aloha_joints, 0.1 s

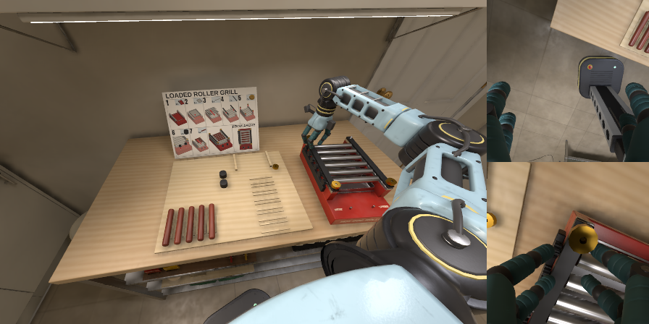R joints 85 79 -83 76 -92 91 -93, 456 -550 132, 1 -1 -100, -1 -100 1, 35, tips 19 -21 131, 19 31 132, -19 22 131, -19 -22 131. L joints 7 126 22 106 134 -104 117, 348 337 388, 0 0 -100, 0 -100 0, 112, tips 19 66 131, 19 -66 131, -19 -66 131, -19 66 131. Torso joints 720. Base. Head -28 46. Camera 124 -41 562, 61 -33 -72, -48 -88 0
[0.115, 2.192, 0.388, 1.853, 2.332, -1.807, 2.038, 1.00, 0.019, 0.066, 0.131, 0.019, -0.066, 0.131, -0.019, -0.066, 0.131, -0.019, 0.066, 0.131, 1.482, 1.380, -1.444, 1.320, -1.603, 1.591, -1.625, 0.32, 0.019, -0.021, 0.131, 0.019, 0.031, 0.132, -0.019, 0.022, 0.131, -0.019, -0.022, 0.131, 0.720, 0.000, 0.000, 0.000, -0.495, 0.799]

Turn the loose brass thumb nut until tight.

[0.102, 2.200, 0.393, 1.846, 2.334, -1.801, 2.036, 1.00, 0.019, 0.066, 0.131, 0.019, -0.066, 0.131, -0.019, -0.066, 0.131, -0.019, 0.066, 0.131, 1.479, 1.333, -1.436, 1.135, -1.608, 1.597, -1.763, 0.21, 0.019, -0.021, 0.131, 0.019, 0.018, 0.130, -0.019, 0.022, 0.131, -0.019, -0.022, 0.131, 0.720, 0.000, 0.000, 0.001, -0.494, 0.799]
